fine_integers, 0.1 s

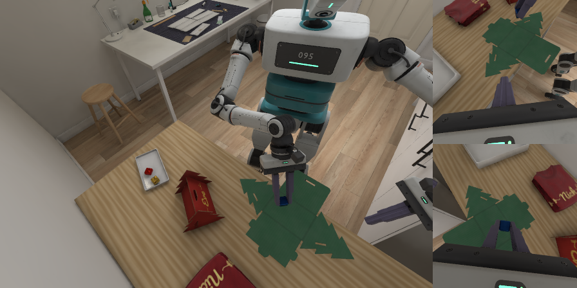R 561 68 111, 44 27 -86, 52 -85 0, 29. L 520 328 103, 25 -47 -85, -88 -47 0, 0. Base. Camera 879 31 775, -54 -32 -78, -42 90 -9
56098,6791,11059,-27887,-7876,-7683,2908,52012,32756,10298,23810,-14192,6790,0,0,0,0

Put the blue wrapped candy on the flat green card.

56218,11314,8885,-27668,-8190,-7716,2420,52006,32753,10302,23798,-14189,6803,0,0,-3,-1
